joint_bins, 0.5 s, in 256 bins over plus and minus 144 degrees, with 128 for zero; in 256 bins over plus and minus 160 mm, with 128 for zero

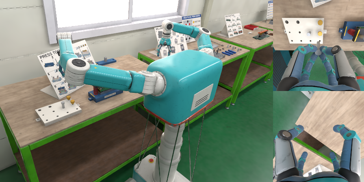R joints 78 75 -52 116 105 -103 69, 394 -294 215, -1 -1 -100, 99 -13 -1, 94, tips 0 -53 123, 53 0 123, 0 54 123, -54 0 123. L joints 85 84 -68 88 -78 98 -24, 471 453 221, 0 0 -100, 67 -74 0, 11, tips 0 13 122, 14 0 123, 0 -11 122, -10 0 123. Torso joints 429. Base. Camera -527 927 801, 59 -61 -53, -69 -72 7

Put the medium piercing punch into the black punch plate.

128 128 128 128 128 128 128 189 128 128 128 128 128 128 128 128 128 128 128 128 131 119 129 136 129 128 145 0 128 128 128 127 128 127 128 128 129 128 129 127 128 128 128 128
